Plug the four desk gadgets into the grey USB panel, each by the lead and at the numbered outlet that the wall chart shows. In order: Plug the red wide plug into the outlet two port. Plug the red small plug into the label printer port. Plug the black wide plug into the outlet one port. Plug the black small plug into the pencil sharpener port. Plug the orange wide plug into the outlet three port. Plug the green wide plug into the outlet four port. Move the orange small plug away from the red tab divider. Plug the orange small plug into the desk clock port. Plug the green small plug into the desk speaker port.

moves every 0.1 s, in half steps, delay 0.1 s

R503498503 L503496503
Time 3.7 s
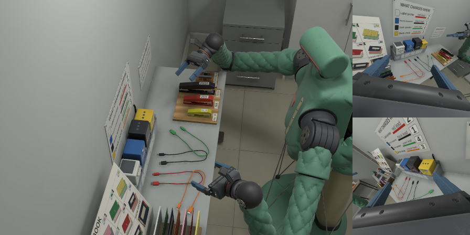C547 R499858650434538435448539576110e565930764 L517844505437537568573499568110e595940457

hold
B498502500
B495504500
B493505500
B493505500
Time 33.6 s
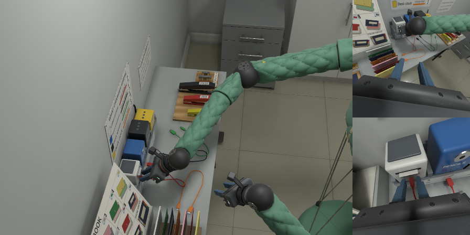C547 R453907549427567511516501599026e571847642 L531856497448562559576500566036e647899418

R513484501
R523470501500500500508
R534466513500496500500
R540478530500494500500
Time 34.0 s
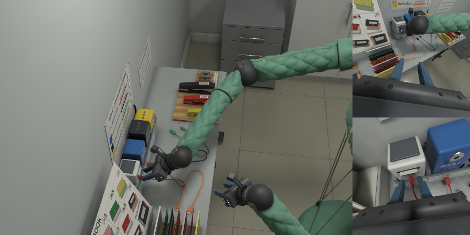C547 R456903549427567511515501599034e571846644 L531856497448562559576500566036e647899418

R545508558501488498500
R548534585501482498500e521516598
R551548600500480497500e530518614
R552548601498480499500e536520611
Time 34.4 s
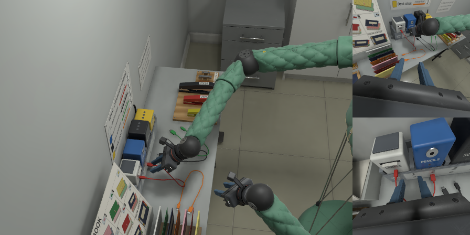C547 R465906562426567504506500600034e573846661 L531856497448562559576500566036e647899418

R554548600498480499500e541522608
R547546592500480497500e540518594
R535548573500484497500e534518567
R522546551500488500500
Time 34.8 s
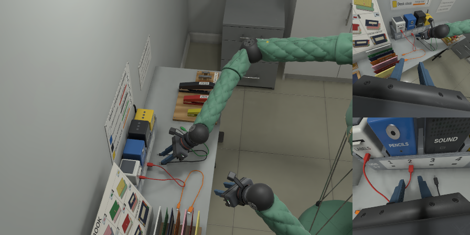C547 R475916581427568494492500600034e582849686 L531856497448562559575500566036e647899418

R507538525500492500500
R499530513
R499514502
R502504501
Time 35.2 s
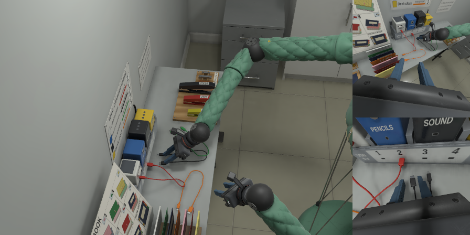C547 R476924586428568490487500599034e586852692 L531856497448562559576500566036e648899418

hold
hold
R502504501
R499512502
